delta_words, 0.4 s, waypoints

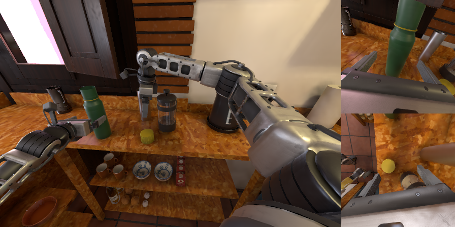R -116 249 486, -18 98 11, -17 -14 98, 100. L -343 275 429, -6 24 97, 100 0 6, 110. Camera 415, 0 50 86, 100 0 0

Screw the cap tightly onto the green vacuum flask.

R down 49 near 27 tipnear 2 ccw 25 tipright 7 L right 0
